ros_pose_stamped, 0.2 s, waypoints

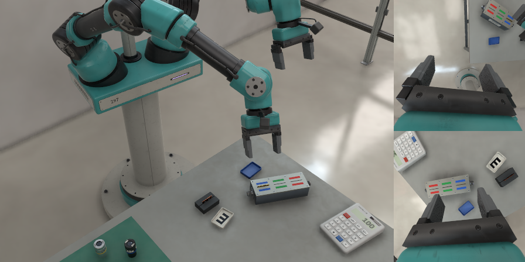R 770 25 916, 47 -19 -86, -37 -93 0, 70. L 625 254 1052, 39 -1 -92, -11 -99 -4, 94. Camera 1357 -553 1704, -64 40 -66, 54 84 -2
right_pose: {position: {x: 0.7697, y: 0.0253, z: 0.9163}, orientation: {x: 0.947, y: -0.183, z: 0.260, w: 0.049}}
right_gripper: {position: 0.0697}
left_pose: {position: {x: 0.6246, y: 0.2538, z: 1.0519}, orientation: {x: -0.978, y: 0.059, z: -0.198, w: 0.007}}
left_gripper: {position: 0.0940}

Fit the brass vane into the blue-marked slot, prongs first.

right_pose: {position: {x: 0.7670, y: 0.0270, z: 0.9213}, orientation: {x: 0.947, y: -0.184, z: 0.258, w: 0.049}}
left_pose: {position: {x: 0.6246, y: 0.2538, z: 1.0518}, orientation: {x: -0.978, y: 0.059, z: -0.199, w: 0.007}}
